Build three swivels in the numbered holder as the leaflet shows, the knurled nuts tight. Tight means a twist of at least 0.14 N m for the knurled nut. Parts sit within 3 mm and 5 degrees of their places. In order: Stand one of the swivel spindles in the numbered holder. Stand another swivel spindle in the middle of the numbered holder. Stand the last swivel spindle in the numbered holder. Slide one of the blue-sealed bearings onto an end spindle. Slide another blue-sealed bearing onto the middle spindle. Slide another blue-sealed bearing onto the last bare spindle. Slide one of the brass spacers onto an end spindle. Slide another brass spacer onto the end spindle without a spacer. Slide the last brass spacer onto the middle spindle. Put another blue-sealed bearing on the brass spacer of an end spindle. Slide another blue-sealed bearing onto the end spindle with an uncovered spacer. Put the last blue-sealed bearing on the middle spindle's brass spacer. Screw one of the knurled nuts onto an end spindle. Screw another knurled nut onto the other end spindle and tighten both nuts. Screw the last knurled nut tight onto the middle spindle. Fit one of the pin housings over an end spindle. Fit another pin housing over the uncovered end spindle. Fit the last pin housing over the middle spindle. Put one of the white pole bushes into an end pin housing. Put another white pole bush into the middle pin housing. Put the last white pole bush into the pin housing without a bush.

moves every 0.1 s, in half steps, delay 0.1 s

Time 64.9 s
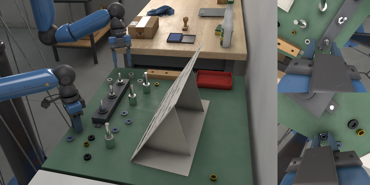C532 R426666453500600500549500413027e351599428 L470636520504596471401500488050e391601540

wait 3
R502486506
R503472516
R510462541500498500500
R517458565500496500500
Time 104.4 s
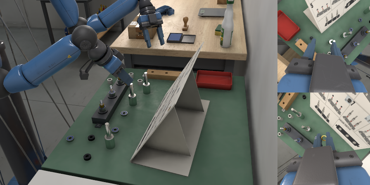C532 R479620460547583530554500416017e378601435 L508615522518583447405500469050e424597543

R454544588
R454544586502498500500
R454544586502496500500
R456544582
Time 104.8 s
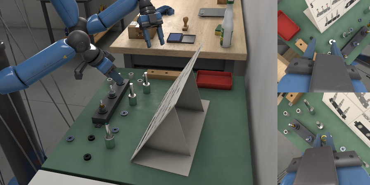C532 R470629477547583530555500416017e369601434 L508615522518583447405500469050e424597543

R459544574
R467540563502498500500
R478532543
R487524523500498500500
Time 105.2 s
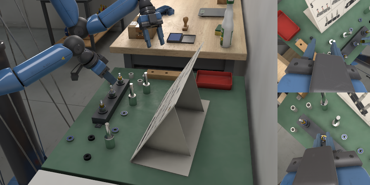C532 R460639495547583532557500417017e367601432 L508615522518583447405500469050e424597543

R494512510
hold
hold
R500500498
R498504498
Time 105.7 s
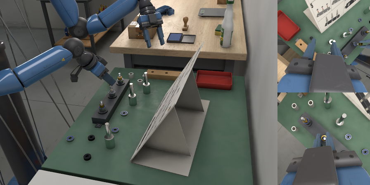C532 R459642497546583532557500418017e367601432 L508615522518583447405500469050e424597543

R498510498
R498510500
R500510500
R500510500
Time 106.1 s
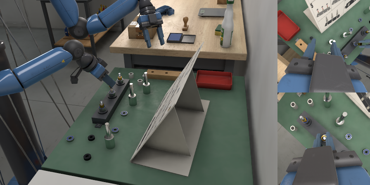C532 R459644497546583532557500418017e367601432 L508615522518583447405500469050e424597543

R500510500
R500510500
R500510500
R500508500
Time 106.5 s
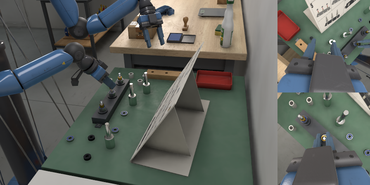C532 R459646497546583532557500418017e366601432 L508615522518583447405500469050e424597543

R500510500
R500510500
R498510500 L500500500
R500510500
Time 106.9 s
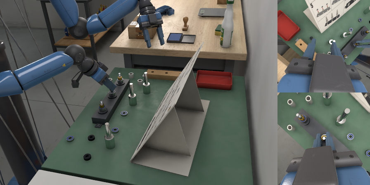C532 R459648496546583532557500418017e366601432 L508615522518583447405500469050e424597543

R500510500500500500510
R500508500
R500508500
hold
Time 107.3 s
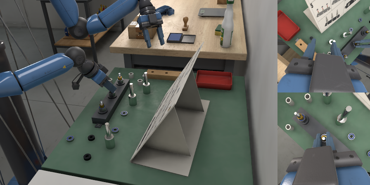C532 R459650496546583532557500418017e366601432 L508615522518583447405500469050e424597543

hold
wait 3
R500482500500500500523
R500464498
R501462488498500504500
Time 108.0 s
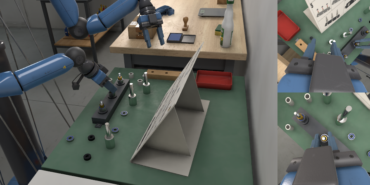C532 R459649497546583532557500418027e366601432 L508615522518583447405500469050e424597543

R501470472494498510500
R505484442489496518500
R510498412483494523500
R511508396479492525500
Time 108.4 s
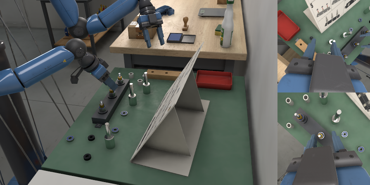C532 R459643492542586530558500419050e367601433 L508615522518583446405500469050e424597543

R511514388479492527500
R511520386477494529500
R511524388475494529500
R508532402477494527500
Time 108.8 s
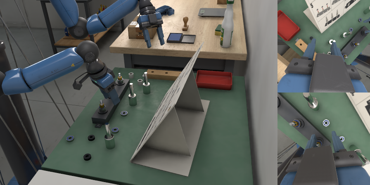C532 R462646466520597516563501422050e374601436 L508615522518583447405500469050e424597543

R506538418479494523500
R505536444483496517500
R501530472489498512500
R498516490
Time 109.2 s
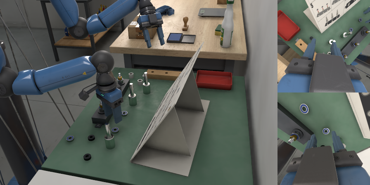C532 R463653448502600503566501425050e383600436 L508615522518583447405500469050e424597543

R500504498496500500500
R500500500
hold
R500502500
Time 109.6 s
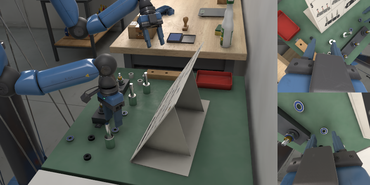C532 R463655447500600500566500425050e384600437 L508615522518583447405500469050e424597543

R500514500
R500526500
R500536500
R500540500500500500460
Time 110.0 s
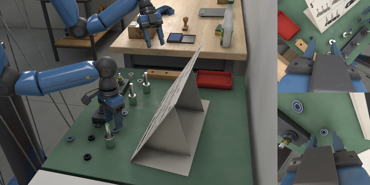C532 R463659447500600500566500425050e384600437 L508615522518583447405500469050e424597543

R500532500500500500460
R500520500500500500460
R500510500
R500502500500500500460
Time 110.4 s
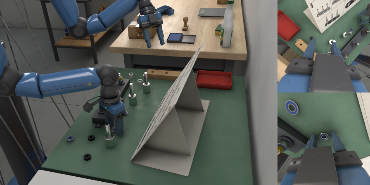C532 R463666447500600500566500425044e385600437 L508615522518583447405500469050e424597543

R500498500500500498470
hold
hold
R500500500
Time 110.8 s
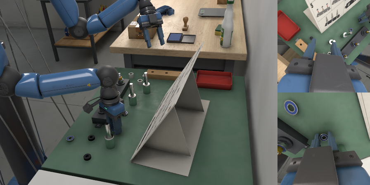C532 R463666447500600500566500425026e384600437 L508615522518583447405500469050e424597543

hold
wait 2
R500486500
R498470502500502500500
R494450508500504502500
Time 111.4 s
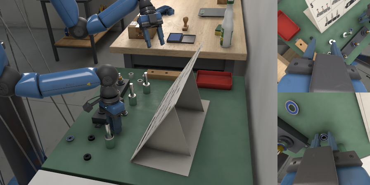C532 R464664447501600500566500425026e384600437 L508615522518583447405500469050e424597543

R489434516500506502500
R485432529500506500500
R476440541500506500500
R466452554500508502500
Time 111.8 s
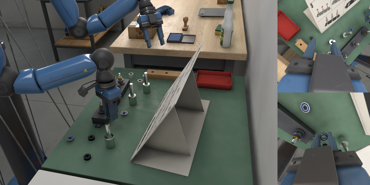C532 R461650452501600500563499422026e383601437 L508615522518583447405500469050e424597543

R461464564502508502500
R463476562502508500500
R467486555500506500500
R476498539500504502500
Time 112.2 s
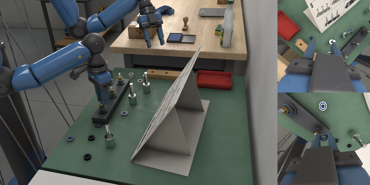C532 R453643465500600500558499419026e380601438 L508615522518583446405500469050e424597543

R487506521
R494506510502502500500
hold
hold
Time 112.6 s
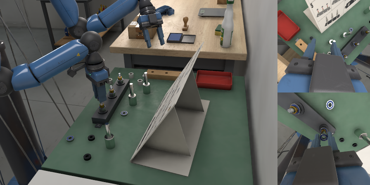C532 R450644469500600500557500418026e378601438 L508615522518583446405500469050e424597543

hold
R500502500
R500504500
R500508500
R500508500
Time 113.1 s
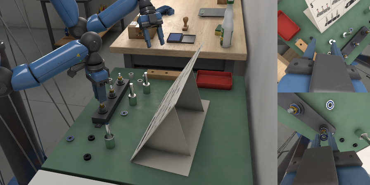C532 R450644469500600500557500418026e378601438 L508615522518583446405500469050e424597543

R500508500
R500508500
R500510500
R500510500
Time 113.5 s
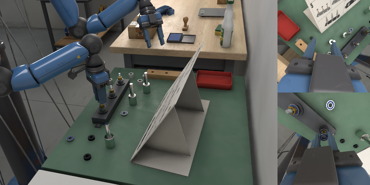C532 R450646469500600500557500418026e378601438 L508615522518583447405500469050e424597543

R500508500
R500508500
R500508500500500500510
R500508500
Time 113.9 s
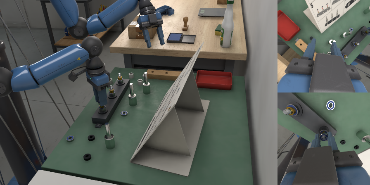C532 R450649469500600500557500418026e378601438 L508615522518583447405500469050e424597543

R500506500
hold
hold
hold
